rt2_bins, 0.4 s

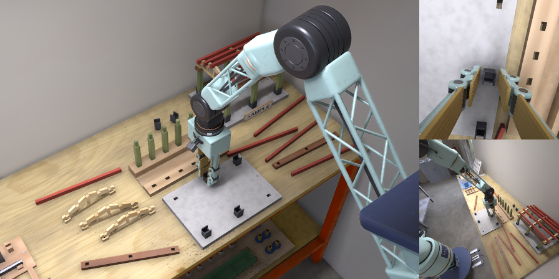R 752 90 30, 0 0 -100, 100 1 0, 36. Base. Camera -61 730 1379, 52 -41 -75, -60 -80 3

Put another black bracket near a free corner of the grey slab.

0 128 128 171 128 128 128 203 128 128 128
